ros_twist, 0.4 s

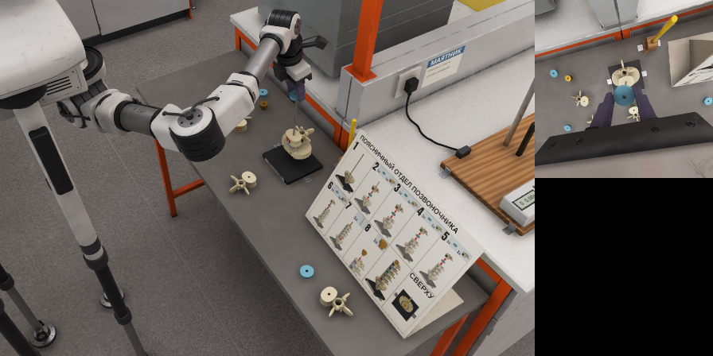R 743 -157 276, 21 0 -98, -1 -100 0, 36. Base. Camera 80 -1032 1171, 36 55 -75, 84 -54 1

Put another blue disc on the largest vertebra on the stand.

twist: {linear: {x: -0.004, y: -0.001, z: -0.045}, angular: {x: 0.00, y: -0.33, z: 0.00}}
gripper: {position: 0.035}
cmd_vel: {linear: {x: 0.000, y: 0.000}, angular: {z: 0.000}}
